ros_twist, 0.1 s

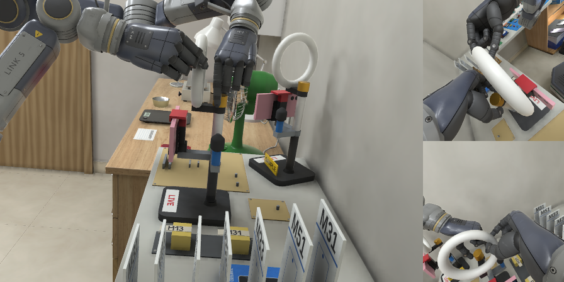R 577 33 331, 54 68 -49, 83 -51 22, 8, tips 15 31 124, 15 62 126, 7 45 63, -10 43 56, -22 42 51. L 617 100 260, -7 0 -100, 2 100 0, 26, tips 15 -19 124, 15 -75 125, 7 -44 74, -10 -40 66, -21 -39 60. Camera 733 -658 453, -15 92 -35, 98 20 9

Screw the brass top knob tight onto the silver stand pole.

right_twist: {linear: {x: 0.000, y: 0.000, z: 0.000}, angular: {x: 0.00, y: 0.00, z: 0.00}}
right_gripper: {position: 0.008}
right_thumb: {thumb_x: 0.000, thumb_y: -0.021, thumb_z: 0.000}
right_index: {index_x: 0.000, index_y: 0.022, index_z: 0.001}
right_middle: {middle_x: 0.000, middle_y: 0.000, middle_z: 0.000}
right_ring: {ring_x: 0.000, ring_y: 0.000, ring_z: 0.000}
right_little: {little_x: 0.000, little_y: 0.000, little_z: 0.000}
left_twist: {linear: {x: 0.000, y: 0.000, z: 0.000}, angular: {x: 0.00, y: 0.00, z: 0.00}}
left_gripper: {position: 0.025}
left_thumb: {thumb_x: 0.000, thumb_y: 0.000, thumb_z: 0.000}
left_index: {index_x: 0.000, index_y: 0.000, index_z: 0.000}
left_middle: {middle_x: 0.000, middle_y: 0.000, middle_z: 0.000}
left_ring: {ring_x: 0.000, ring_y: 0.000, ring_z: 0.000}
left_little: {little_x: 0.000, little_y: 0.000, little_z: 0.000}
